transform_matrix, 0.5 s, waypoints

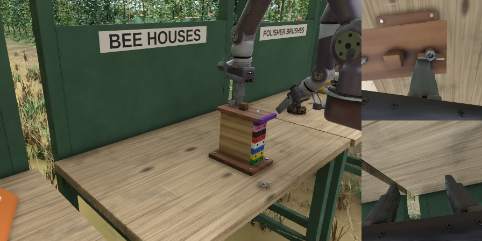R 507 -190 113, 64 1 -77, -1 100 0, 76. L 466 144 211, 0 0 -100, 99 -15 0, 0. Base. Camera -268 900 514, 77 -54 -34, -57 -82 0
right matrix: -0.772 -0.008 0.636 0.507 -0.004 1.000 0.008 -0.190 -0.636 0.004 -0.772 0.113; gripper: 0.076
left matrix: 0.152 0.988 0.002 0.466 0.988 -0.152 0.001 0.144 0.002 0.002 -1.000 0.211; gripper: 0.000
base: 0.000 0.000 0.000

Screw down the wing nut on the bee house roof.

right matrix: -0.771 -0.008 0.636 0.507 -0.004 1.000 0.008 -0.190 -0.636 0.003 -0.771 0.114
left matrix: 0.151 0.989 0.002 0.465 0.989 -0.151 0.001 0.184 0.001 0.002 -1.000 0.211
